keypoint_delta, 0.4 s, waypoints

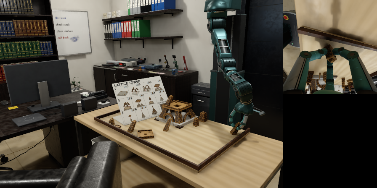R 530 529 1146, -24 97 7, -85 -17 -49, 20, tips 0 -17 152, 15 9 152, -17 10 152. Base. Camera 594, -1 26 96, 100 4 0

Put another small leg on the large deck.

R500492500487497492513502507t500513494i485492491m517490490 B500500500
